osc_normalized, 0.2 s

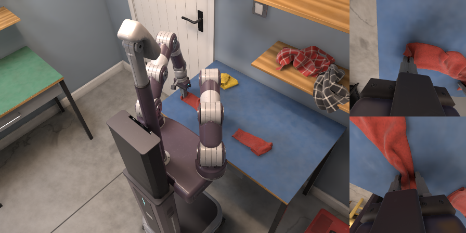R 362 83 774, 0 0 -100, 76 -65 -1, 40. L 419 334 785, 1 -5 -100, 3 -100 5, 4. Base. Camera -427 -601 2066, 41 51 -76, 71 -70 -9

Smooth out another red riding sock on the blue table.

[0.000, 0.001, -0.005, -0.006, -0.002, 0.001, 0.36, 0.000, 0.000, 0.000, 0.000, 0.000, 0.000, 0.96, 0.000, 0.000, 0.000]
